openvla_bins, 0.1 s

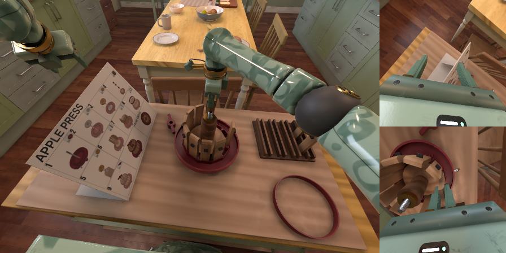R 78 -88 586, 1 62 79, 15 -78 61, 11. L -366 -184 479, -18 8 98, 95 -25 19, 72. Base. Head 7 52. Camera 596, 0 -62 -78

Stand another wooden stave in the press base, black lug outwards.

128 130 131 128 128 128 0 128 128 128 128 128 128 167 128 128 128 128 128
